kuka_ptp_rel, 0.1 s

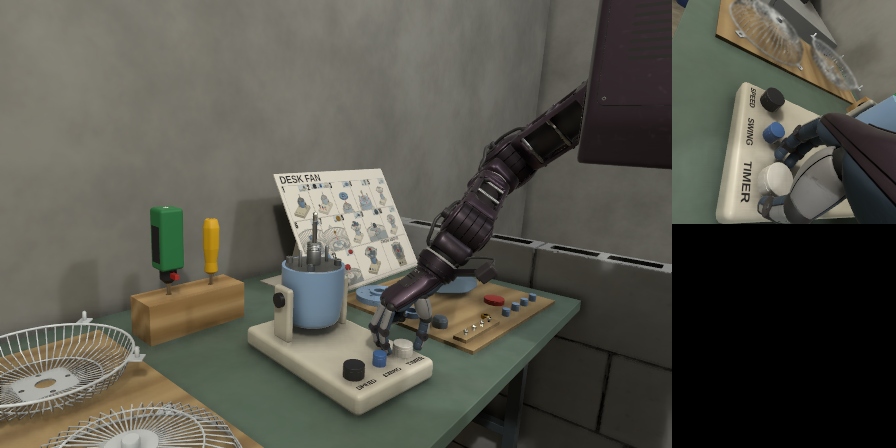R joints 56 22 -112 113 12 -54 65, 318 75 52, -1 0 -100, 58 81 -1, 37, tips 12 14 104, 20 64 106, 5 64 105, -8 35 51, -18 34 46. Torso joints 743. Base. Camera -21 635 363, 64 -74 -20, -75 -66 4

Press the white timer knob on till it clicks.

GRIP(36.9)
